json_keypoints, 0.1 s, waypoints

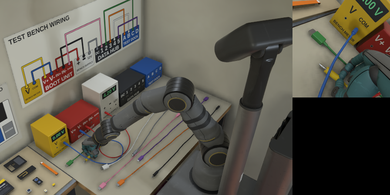R 492 189 -3, -5 5 -100, 100 1 -5, 0, tips 15 33 89, 16 45 90, 6 36 57. Base. Camera -226 787 995, 48 -64 -61, -79 -61 2
{"arm": {"points": [497.9, 182.9, 116.3, 482.2, 189.0, -2.9, 502.2, 189.2, -3.9], "thumb": [14.6, 33.1, 89.0], "index": [16.2, 44.6, 90.0], "middle": [5.7, 36.4, 57.1]}, "base": [0.0, 0.0, 0.000]}

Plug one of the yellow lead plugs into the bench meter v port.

{"arm": {"points": [498.8, 177.5, 118.0, 482.9, 183.7, -1.2, 502.9, 183.7, -2.2], "thumb": [17.4, 48.3, 79.4], "index": [19.4, 30.4, 80.3], "middle": [5.8, 36.4, 54.5]}, "base": [0.9, -0.2, 0.000]}
